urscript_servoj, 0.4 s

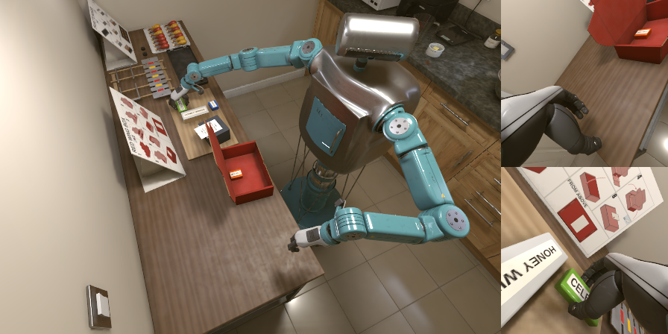R joints 59 54 -50 41 69 -42 -19, 572 -616 914, -1 -21 -98, 100 -7 0, 42, tips 15 18 125, 21 75 126, 4 75 126. L joints 53 71 -42 108 78 -73 5, 463 361 1048, -13 6 -99, -90 42 14, 50, tips 15 -15 124, 21 -80 125, 4 -79 125. Torso joints 364. Base. Camera 746 509 1897, -26 -50 -83, -88 48 -1
servoj([1.0274, 0.9378, -0.8767, 0.7085, 1.2065, -0.7318, -0.3231]) # right
rq_move(143) # right
set_thumb([0.015, 0.018, 0.125]) # right
set_index([0.021, 0.075, 0.126]) # right
set_middle([0.004, 0.075, 0.126]) # right
servoj([0.9304, 1.2473, -0.7268, 1.8839, 1.3661, -1.2680, 0.0904]) # left
rq_move(123) # left
set_thumb([0.015, -0.015, 0.124]) # left
set_index([0.021, -0.080, 0.125]) # left
set_middle([0.004, -0.079, 0.125]) # left
set_torso([0.364])
set_base([0.000, 0.000, 0.0000])

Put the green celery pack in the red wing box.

servoj([1.0297, 0.9653, -0.8794, 0.7666, 1.1867, -0.7574, -0.2782]) # right
rq_move(183) # right
set_thumb([0.016, 0.025, 0.123]) # right
set_index([0.021, 0.072, 0.125]) # right
set_middle([0.005, 0.075, 0.125]) # right
servoj([0.9296, 1.2488, -0.7264, 1.8849, 1.3668, -1.2670, 0.0904]) # left
rq_move(121) # left
set_thumb([0.015, -0.014, 0.125]) # left
set_index([0.021, -0.080, 0.126]) # left
